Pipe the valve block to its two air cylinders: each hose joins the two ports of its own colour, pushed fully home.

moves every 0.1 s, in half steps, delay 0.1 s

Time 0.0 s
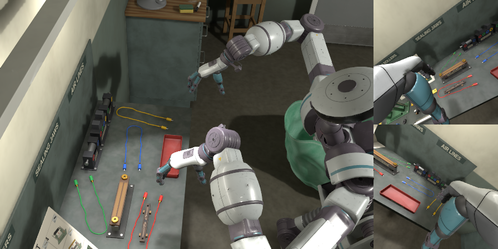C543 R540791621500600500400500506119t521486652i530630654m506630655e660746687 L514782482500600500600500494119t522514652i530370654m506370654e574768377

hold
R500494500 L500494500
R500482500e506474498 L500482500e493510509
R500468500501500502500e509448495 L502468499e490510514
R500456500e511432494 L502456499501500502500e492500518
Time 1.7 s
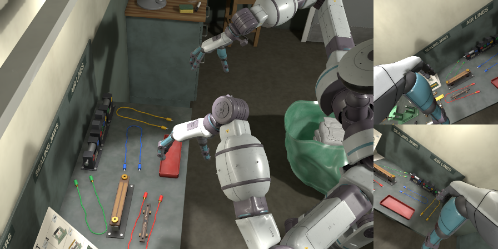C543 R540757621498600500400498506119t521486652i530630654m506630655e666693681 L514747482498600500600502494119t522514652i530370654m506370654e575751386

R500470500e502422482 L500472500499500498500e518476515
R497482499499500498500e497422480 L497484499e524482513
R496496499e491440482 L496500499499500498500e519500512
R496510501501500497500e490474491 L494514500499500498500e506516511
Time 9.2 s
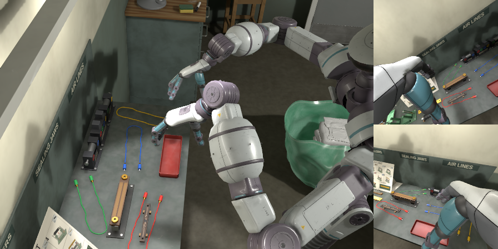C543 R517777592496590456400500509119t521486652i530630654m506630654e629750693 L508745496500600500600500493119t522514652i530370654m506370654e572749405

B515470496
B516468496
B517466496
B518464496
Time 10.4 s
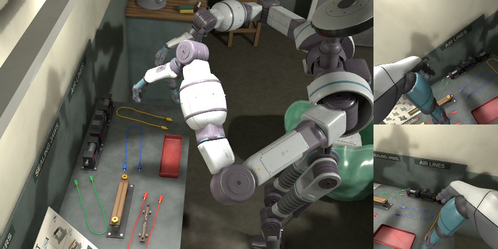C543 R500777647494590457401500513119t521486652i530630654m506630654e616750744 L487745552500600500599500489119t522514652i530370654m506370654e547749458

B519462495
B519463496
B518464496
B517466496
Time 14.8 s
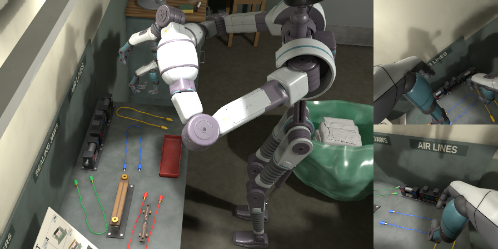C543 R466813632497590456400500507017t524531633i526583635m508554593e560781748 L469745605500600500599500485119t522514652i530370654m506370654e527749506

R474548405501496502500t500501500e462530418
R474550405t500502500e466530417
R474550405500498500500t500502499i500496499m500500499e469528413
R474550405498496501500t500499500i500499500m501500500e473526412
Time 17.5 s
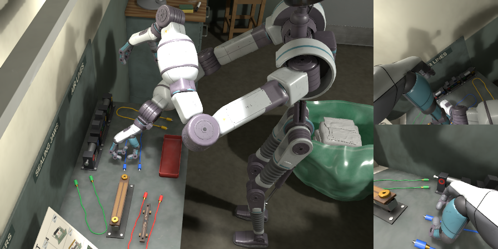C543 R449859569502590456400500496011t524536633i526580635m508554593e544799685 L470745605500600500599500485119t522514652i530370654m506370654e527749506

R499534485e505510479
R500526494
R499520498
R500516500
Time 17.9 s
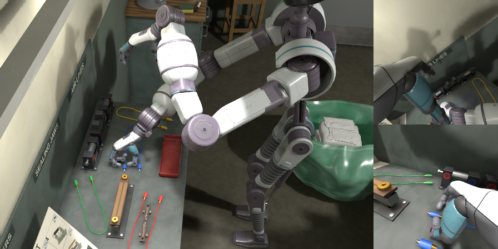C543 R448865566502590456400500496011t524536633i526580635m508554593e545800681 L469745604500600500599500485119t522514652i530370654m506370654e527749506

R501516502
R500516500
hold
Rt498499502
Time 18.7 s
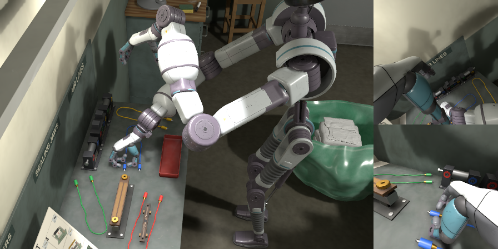C543 R449866566502590456400500496009t525537632i526579634m508554593e545801681 L470745605500600500599500485119t522514652i530370654m506370654e527749506

Rt503526487i505477487m500500496
Rt502522489i504480489m500500496
Rt502520490i504481490m500500496
R500500500t502523488i504478488m500500496
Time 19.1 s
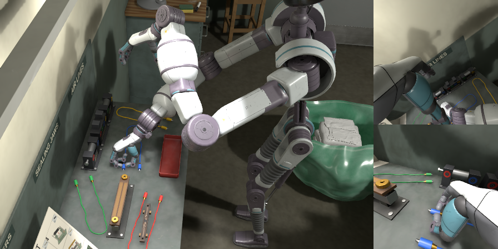C543 R448866566502590456400500496000t526545631i527573633m508554587e545801681 L469745604500600500599500485119t522514652i530370654m506370654e527749506

Ri505478487m500500496
R500500500t503525486i505475485m500500496
R500494500t503525485m500500496
R500486500t503524486i505476485
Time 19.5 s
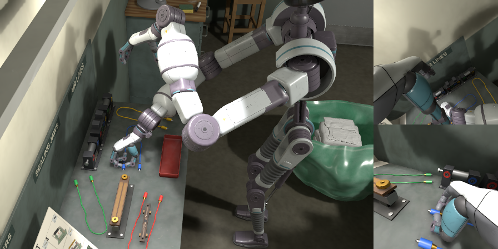C543 R448866567502590456400500496000t525545632i527573634m509554582e545801681 L470745604500600500599500485119t522514652i530370654m506370654e527749506

R500476500t503521488i504479487m500501497
R500472500t502517491i503482490m500501497
R500482500t501513493i502486493m500501497
Rt501511494i501489494m500501498
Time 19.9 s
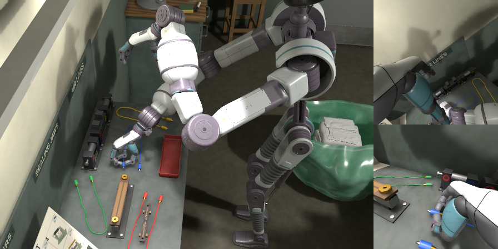C543 R448861566501590456400500496000t525545632i529572634m509555578e544800683 L470745605500600500599500485119t522514652i530370654m506370654e527749506

R500502500m500501500
hold
hold
hold
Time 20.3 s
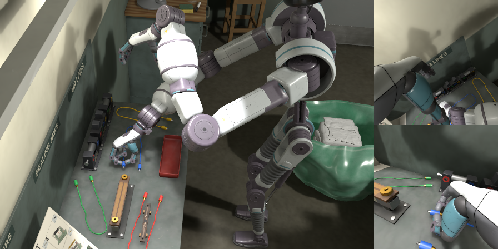C543 R448861566502590456400500496000t524545632i528572634m509556577e544800683 L470745604500600500599500485119t522514652i530370654m506370654e527749506

R500478500499504498500e493490505
R503450501501510497500e490484508
R508424504502518495500t503513493i502487493m500500501e489482510
R520418510501524491500e491488512
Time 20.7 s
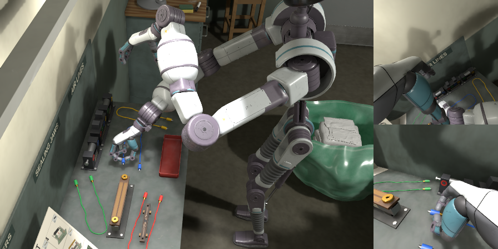C543 R449851567500590456400502504000t525545632i527572634m509556578e542797684 L469745604500600500599500485119t522514652i530370654m506370654e527749506

R545426520500530489500t503516492i503485492e502502523
R569442532500536489500t503519490i504483490e515514529
R590460542500540487500t503521488i504480488e524528532
R595468546500540487500t504524486i505478486e529532528
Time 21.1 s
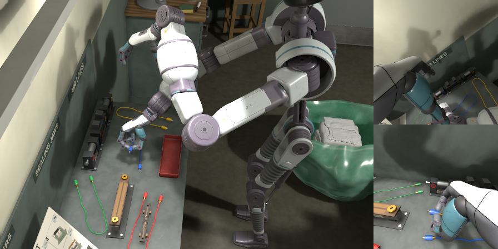C543 R462838573495590456405509529000t525545632i527572634m508556578e545800690 L470745604500600500599500485119t522514652i530370654m506370654e527749506

R597476550499542485500t505526484i506475484e532536523
R589476553496546484500t504526484e533536516
R570484558496550482500e532536507
R540490562494552483500e527532499
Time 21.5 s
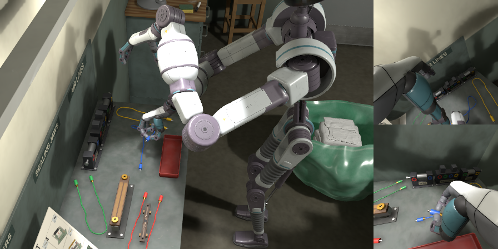C543 R480833584489588455421520558000t525545632i527572635m508556578e553808695 L470745604500600500599500485119t522514652i530370654m506370654e527749506

R502498565492554484500e521524493
R471508566492554484500e514518486
R440514562491552486500e506508481
R420520556490550489500e498502477
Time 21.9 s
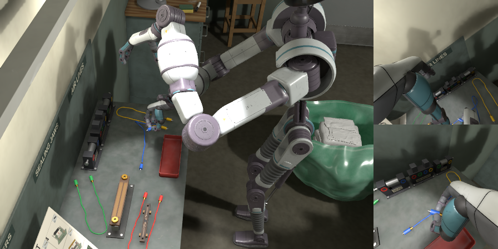C543 R475833598480586454452532581000t525545632i527572635m508556578e557812693 L470745605500600500599500485119t522514652i530370654m506370654e527749506

R409522554491546493500e490494474
R406522551492542495500e485490471
R405520549490542495500e483486470
R406522547490540495500e480482469
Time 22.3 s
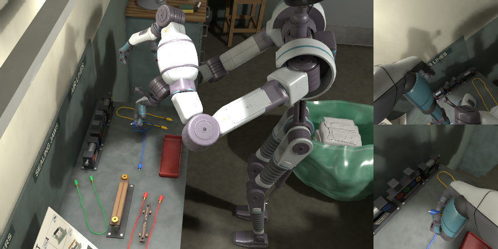C543 R455837610470584455482541589000t525545632i527572635m508556578e554810687 L470745604500600500599500485119t522514652i530370654m506370654e527749506

R412526540490538497500e480482467
R422530532491534499500e481484466
R441536519494528500500e487486469
R456536507496522501500e484480480
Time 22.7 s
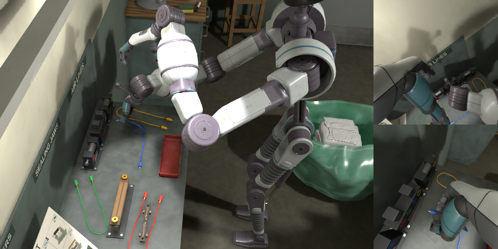C543 R439844617462582458505548588000t525545632i527572635m508556578e550807680 L469745605500600500599500485119t522514652i530370654m506370654e527749506

R467530501497518503500e480476492
R474526503496514501500e481476500
R485516501498508501500e488486502
R494504500e496494501
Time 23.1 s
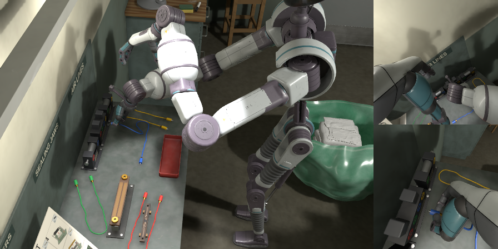C543 R433849618457581460513550586000t525545632i527572635m508556578e546803679 L470745604500600500599500485119t522514652i530370654m506370654e527749506

Rt504525485i505477484
Rt504521488i505480487m500500499
Rt503517490i504483489m500501497
Rt502514493i503486492
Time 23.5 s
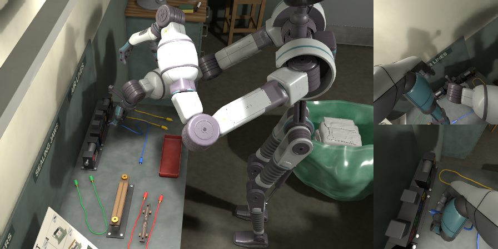C543 R433849617456581460513549586000t525545632i527572635m508557577e546802679 L470745604500600500599500485119t522514652i530370654m506370654e527749506

Rt502511495i502489494m500500499
Rm500499501
hold
hold
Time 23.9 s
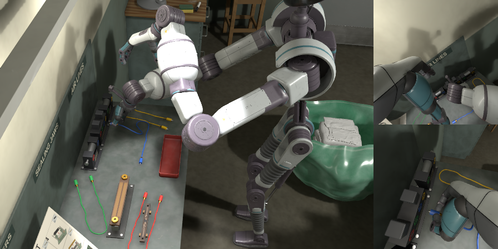C543 R433849617456581460513549586000t525544633i527572635m509556577e546802679 L470745604500600500599500485119t522514652i530370654m506370654e527749506

Rm500500502
R496504501500498500500
R487506505498496501500
R481508507499494503500
R479508507501494502500
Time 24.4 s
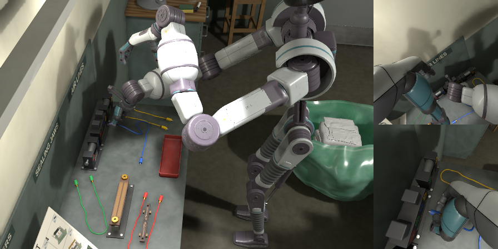C543 R431850618457580459511550586000t525544633i527572635m509556578e545801680 L470745604500600500599500485119t522514652i530370654m506370654e527749506

R481506507501496502500
R484502504
R486500503
R489500500e491486503
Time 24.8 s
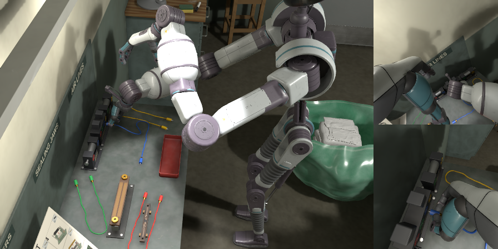C543 R427851619457580458509550586000t525544633i527572635m509556578e544800679 L470745604500600500599500485119t522514652i530370654m506370654e527749506

R492500501e490484508
Rt502513493i503488493
Rt502516491i503485491
R497502499500498500500t503519490i503482489
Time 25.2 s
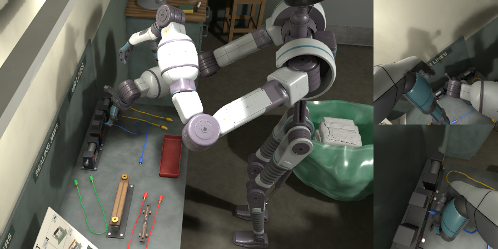C543 R426851619457580458509550586000t525544633i528572635m509556578e543798680 L470745605500600500599500485119t522514652i530370654m506370654e527749506

R497500499t504521488i504480487
Rt504524486i505478485
Rt505526483i504475482
hold
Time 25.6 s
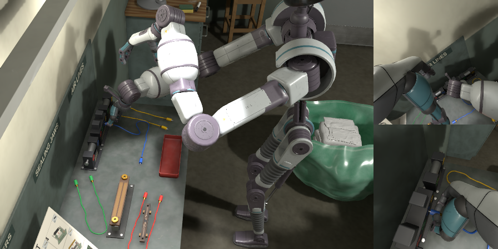C543 R426851619457580458508550586000t525545632i527572635m509556578e543798680 L470745604500600500599500485119t522514652i530370654m506370654e527749506

Rt505526484
hold
hold
hold
hold
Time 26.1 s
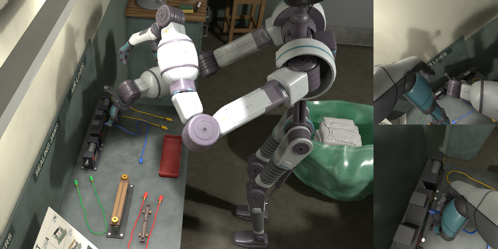C543 R426851619457580458508550586000t525545632i527572635m509556578e543798680 L470745604500600500599500485119t522514652i530370654m506370654e527749506

R494500500
R489498500e490484502
R487496498e485478505
R485496499e486478503
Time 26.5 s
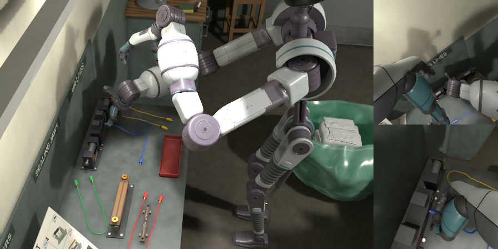C543 R426851619457580458508550586000t525545632i527572635m509556578e541796680 L470745604500600500599500485119t522514652i530370654m506370654e527749506

R485496499e488482496
R482496498e491484493
R480496497t504525484i506475483e488482491
R482496496e487480494
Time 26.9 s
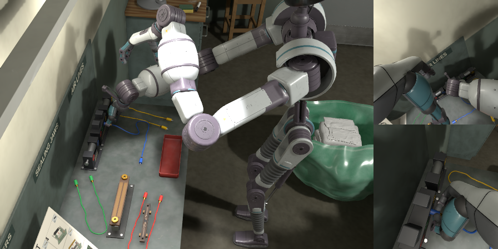C543 R424851619457580458509550586000t524546632i527573635m509556578e540794680 L470744605500600500599500485119t522514652i530370654m506370654e527749506

Re489482493
hold
hold
R489498498t503519489i504480488
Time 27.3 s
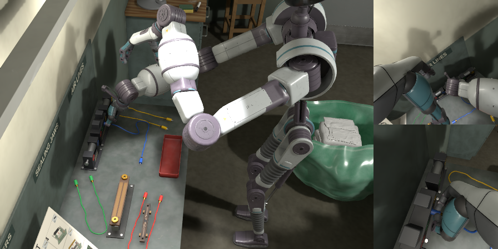C543 R424851619457580458509550586000t523546632i527573635m509556578e539792680 L470744605500600500599500485119t522514652i530370654m506370654e527749506

R493498498t501507497i501492497
R495500498t500499500i500499500
R499500498i499500500
Rt501499500i500500499
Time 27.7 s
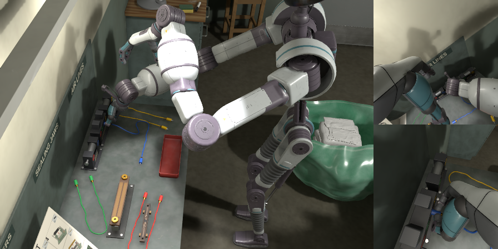C543 R424850619457580458508550586000t523545632i527575635m509556578e539792681 L470745605500600500599500485119t522514652i530370654m506370654e527749506

Rt501499500i500500499
Rt500497500i500503500
Rt500491501i499506500m500499504
Rt500491501i499507500m500498509
